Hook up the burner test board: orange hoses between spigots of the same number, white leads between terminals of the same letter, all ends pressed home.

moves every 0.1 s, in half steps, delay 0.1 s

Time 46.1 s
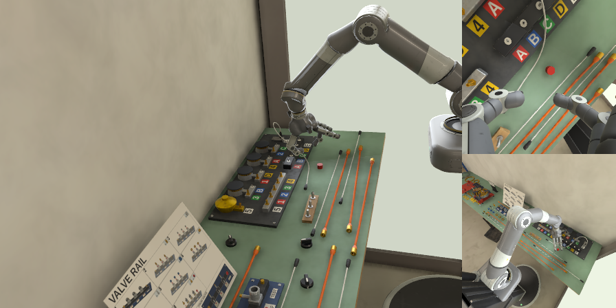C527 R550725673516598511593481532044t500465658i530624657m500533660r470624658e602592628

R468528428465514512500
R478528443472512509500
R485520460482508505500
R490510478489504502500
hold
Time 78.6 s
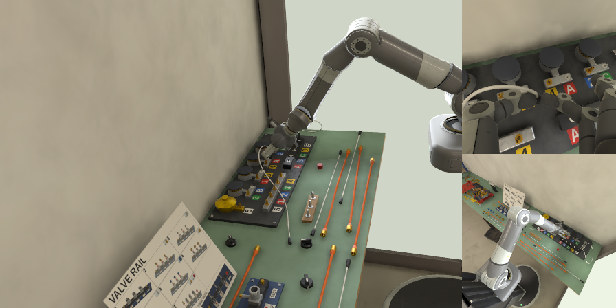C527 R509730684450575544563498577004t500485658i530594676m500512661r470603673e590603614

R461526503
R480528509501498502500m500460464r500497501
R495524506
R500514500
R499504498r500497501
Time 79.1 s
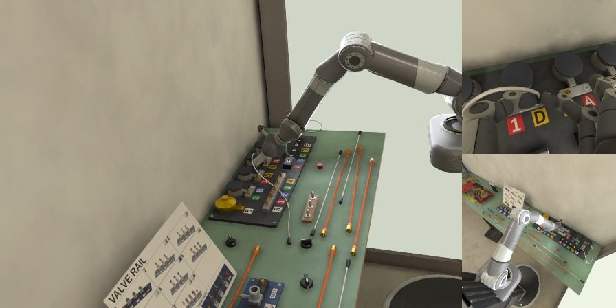C527 R501737684448573544562497578004t500485658i530594676m500512661r470597675e586610615

R500500500
hold
hold
hold
hold
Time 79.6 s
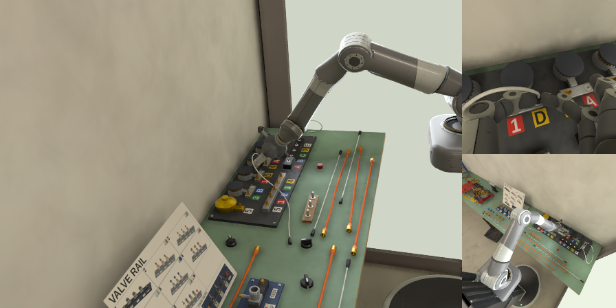C527 R501737684447573544562497578004t500485658i530594676m500512661r470595676e586610615

hold
hold
hold
hold
Ri500508496r500509496
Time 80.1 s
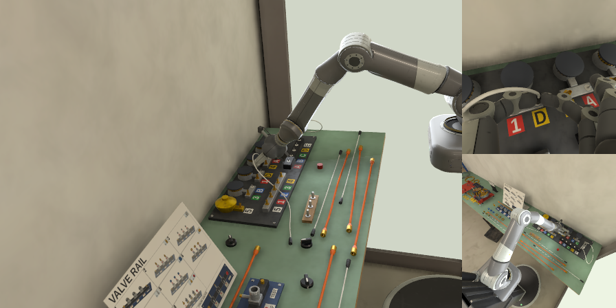C527 R501737684447573544562497578004t500485658i530594676m500512661r470595676e586610615

Ri500518491r500517491
hold
Ri500510494
hold
hold
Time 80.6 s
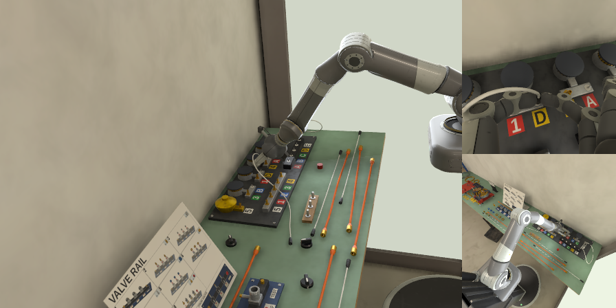C527 R501737684448573544562497578004t500485658i530611668m500512661r470611668e586610615

hold
hold
hold
R500506500502500499500
R499512498503500498500
R499512498503500498500
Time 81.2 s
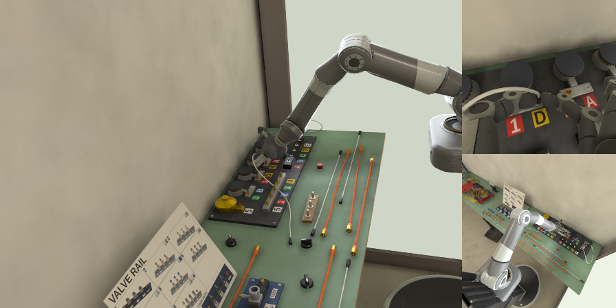C527 R501739684448573545562496578004t500485658i530612667m500512661r470611667e585612613

R500506500
R500506500
R500508500
R500508500e497508495
R500506500
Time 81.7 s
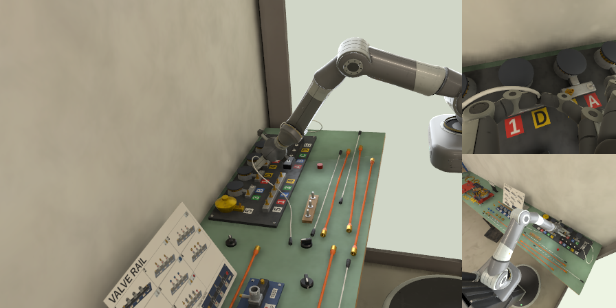C527 R501741684448573546562495578004t500485658i530612667m500512661r470611667e584614612

R500508500
R500512500
hold
hold
hold
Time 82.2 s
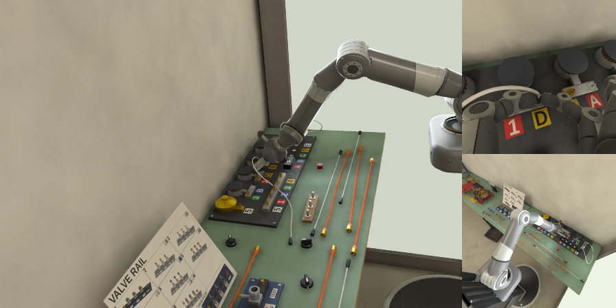C527 R501742684448572546562495578004t500485658i530612667m500512661r470611667e584615612

hold
R502506499498500501500
R502510499
R500518500
R500524500500500500500
R502528499
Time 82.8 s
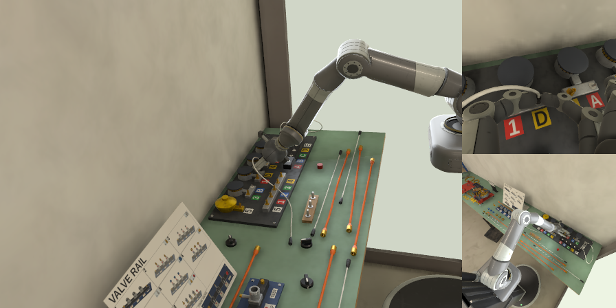C527 R501743684448572545562496578004t500485658i530612667m500512661r470611667e584616613

R502526499
R502534499
R502540499
R502546499
R502546499
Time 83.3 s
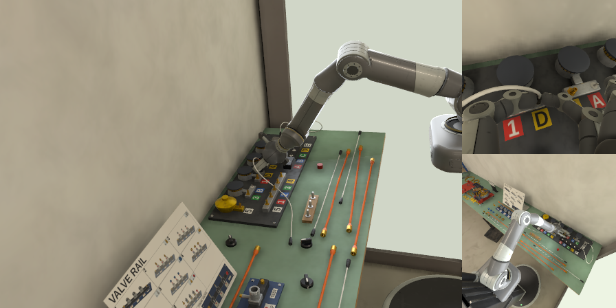C527 R501743684446571546562496578004t500485657i530612667m500513661r470611667e583617614

R502546499
hold
hold
R502532499
R502518499
R500508500
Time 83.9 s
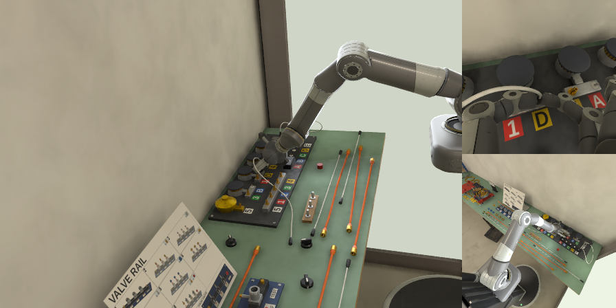C527 R501743684447572545562496579004t500485657i530612667m500513661r470611667e584616614

R500498500
R500496500
hold
hold
R498500501t500514492m500476485
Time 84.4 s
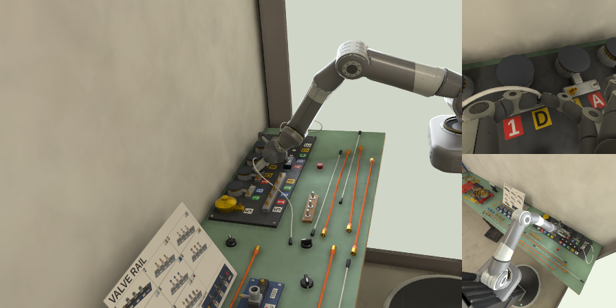C527 R501743684448572545562496578004t500485658i530612667m500512661r470611667e584615614

R498502501t500500499m500499500
Rt500498500m500501500
R499502498t500497500m500503500
R507494493t500496500m500503500
R517480486t500492500i500504497m500508499r500504497
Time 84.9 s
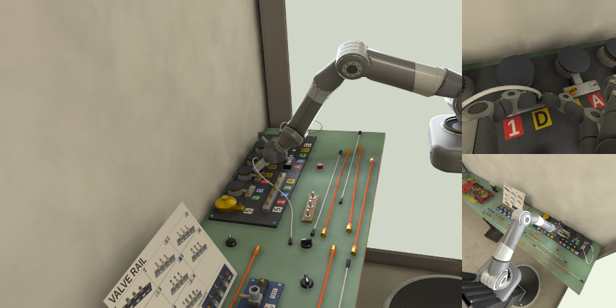C527 R501743683448572545562496578010t500482658i530612667m500515662r470611667e584615613

R531464474t500485500i500508494m500515499r500508494
R543452464t500484501i500510493m500517499r500510492
R558448451494500499500i500508493m500512500r500509493
R571450437486502497500t500494501i500505495m500505500r500506495
R581458430477504494500i500503497
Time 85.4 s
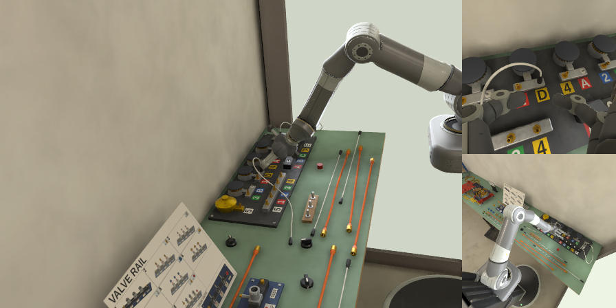C527 R515730671448574542562499578043t500466658i530622659m500532661r470623658e594596608

R582468422470504491500t500499500i500503498
R570476411467506491500r500501499
R557484398463510489500
R544492390461512485500
R532496387462514483500
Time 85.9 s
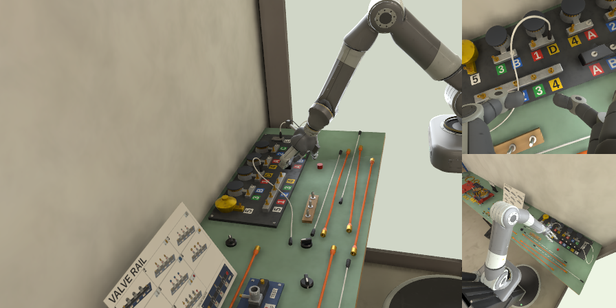C527 R533724645458588520569517570044t500465658i530625657m500532661r470624657e610579611

R516498385464516479500e508488466
R498498380467518476500e492500452
R479500381472520473500e477516441
R463500385475520471500
R454500386479520469500
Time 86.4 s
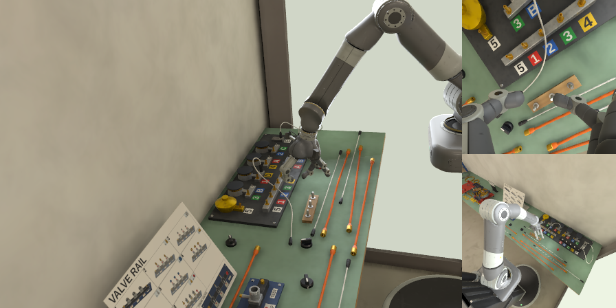C527 R532724612480598499584517551044t500465658i530625657m500532661r470624657e607581597

R454502386483520468500
R455508388487518467500
R457514391489516469500
R464524401492514474500
R471530415494510480500
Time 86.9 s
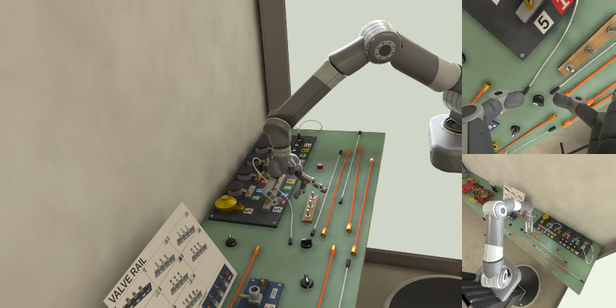C527 R521727582509599489594495534044t500465658i530625657m500532661r470624657e593599581

R479526434495506486500
R486520454497504492500
R493512478498502497500
hold
hold
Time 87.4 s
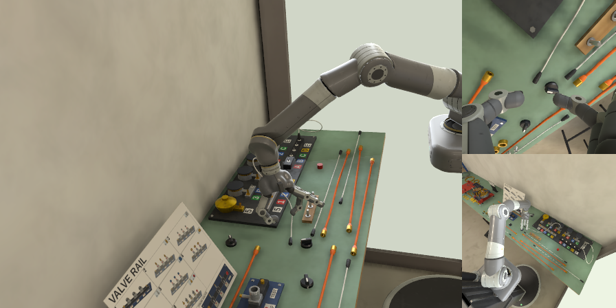C527 R517732571516598487594488531044t500465658i530625657m500532661r470624657e588610578

hold
R505530497496500498500t500502500m500495500
R510560493493498497500t500503500
R512576492492496498500t500505500m500494500
R512572492492496498500t500506500m500494500
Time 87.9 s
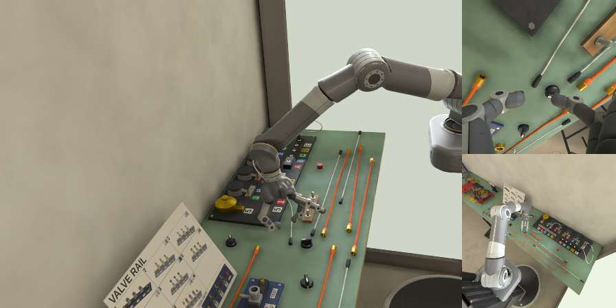C527 R519743570518597483594488533037t500467658i530625657m500528660r470624657e585616579

R513562491m500494500
R510548493t500504500m500494500
R507532493t500503500m500494500
R505518497t500504500m500494500
R502508499t500504499m500494499
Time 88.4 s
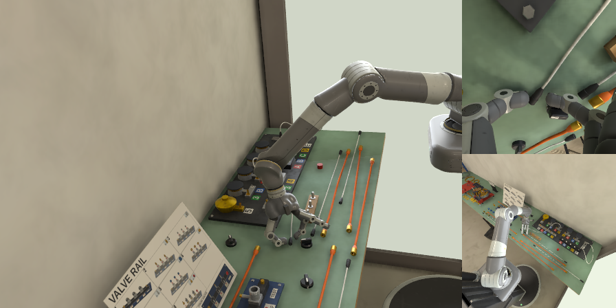C527 R521754568518597481593489534022t500473658i530625657m500519661r470624657e583622579

Rt500504500m500494500
Rt500504500m500495500
Rt500504501m500495500
Rt500504501m500495500
Rt500504501m500495500
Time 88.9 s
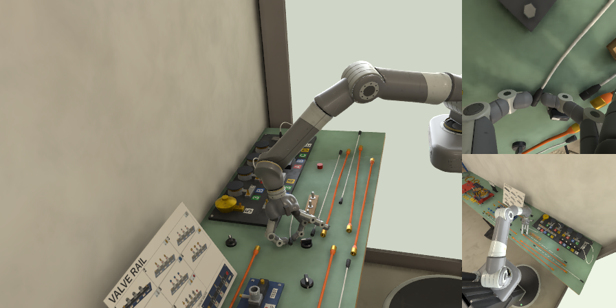C527 R521754568518597481593489534010t500478658i530625657m500511660r470624657e583622579

Rt500500501m500499500
Rt500501499i500499501m500497498r500499501
R503504501499500498500t500503497i500495504m500494495r500493506
Rt500505497i500491508m500491494
Rm500493496r500492506
